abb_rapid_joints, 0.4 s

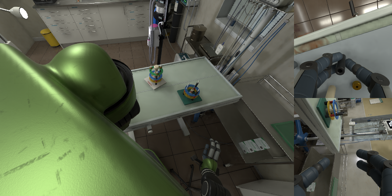R joints -25 -35 144 0 -68 1, 407 -71 198, 90 40 -17, 16 7 99, 49, tips 0 -34 145, 12 33 146, -12 33 146. L joints 94 12 100 27 -87 134, 86 703 65, -5 -5 -100, 72 69 -7, 4, tips 0 11 145, 12 -9 147, -12 -10 146. Torso joints 655. Base. Head 52 57. Camera 74 57 812, 34 43 -84, 79 -62 0
T_ROB_R: MoveAbsJ [-24.6,-35.3,143.7,-0.1,-68.1,0.5], vmax, fine, tool0;
T_ROB_R: g_MoveTo 49.3;
T_ROB_R: Set_thumb [0.0,-33.6,145.2];
T_ROB_R: Set_index [11.5,32.8,146.4];
T_ROB_R: Set_middle [-11.5,32.8,146.4];
T_ROB_L: MoveAbsJ [94.4,11.5,100.3,27.1,-87.2,134.3], vmax, fine, tool0;
T_ROB_L: g_MoveTo 3.8;
T_ROB_L: Set_thumb [0.0,11.1,145.4];
T_ROB_L: Set_index [11.5,-9.5,147.0];
T_ROB_L: Set_middle [-11.5,-10.1,146.3];
Set_torso [655.1];
Set_base [0.0,0.0,0.0];
Set_head [51.9,56.6];

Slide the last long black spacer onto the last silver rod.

T_ROB_R: Set_thumb [0.0,-33.8,145.2];
T_ROB_R: Set_index [11.5,33.1,146.4];
T_ROB_R: Set_middle [-11.5,33.1,146.4];
T_ROB_L: MoveAbsJ [94.4,12.7,103.0,27.0,-90.8,136.1], vmax, fine, tool0;
T_ROB_L: g_MoveTo 0.0;
T_ROB_L: Set_thumb [0.0,5.5,143.1];
T_ROB_L: Set_index [11.5,-3.5,144.6];
T_ROB_L: Set_middle [-11.5,-7.3,144.9];
Set_base [0.0,-0.1,0.0];
